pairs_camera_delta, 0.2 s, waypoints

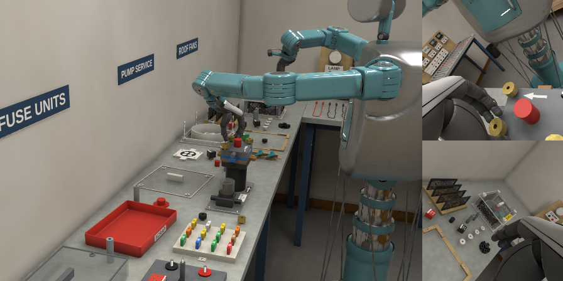R 300 -245 2118, -3 95 32, 1 -32 95, 96, tips 15 -12 123, 24 105 124, 6 106 125. L 70 -13 1688, -3 94 33, -82 17 -55, 30, tips 15 -24 124, 24 -69 125, 7 -69 125. Base. Camera 699, 4 -95 -32

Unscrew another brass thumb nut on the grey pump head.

R: position x=+0 y=+0 z=+0 index index_x=+0 index_y=+0 index_z=+0 middle middle_x=+0 middle_y=+0 middle_z=+0 | L: position x=-1 y=+1 z=+0 rotation rx=-1.6 ry=+25.1 rz=+9.2 grip=-2 thumb thumb_x=+0 thumb_y=-2 thumb_z=+0 index index_x=+0 index_y=+2 index_z=+0 middle middle_x=+0 middle_y=+2 middle_z=+0 | base forward=+0 left=+0 turn_left=+0.0
